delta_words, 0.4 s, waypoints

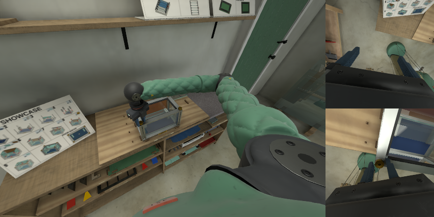R -123 484 396, 0 100 0, 62 -1 78, 34. L -731 101 36, 0 100 0, 89 0 45, 110. Base. Head -27 43. Camera 1534, 0 69 72, 100 -1 0

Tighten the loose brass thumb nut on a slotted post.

R left 1 up 1 ccw 49 L right 0 B500500500 E501500
